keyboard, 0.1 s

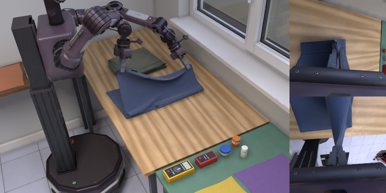R -185 891 1393, -16 96 -23, 50 -12 -85, 3. L 167 1013 1567, 49 81 -32, 26 -49 -83, 6. Base. Camera 1136, -5 61 79, 100 8 0

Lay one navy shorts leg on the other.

R> a9 f9 w14 l1 x2 L> a3 f6 w6 k1 x1
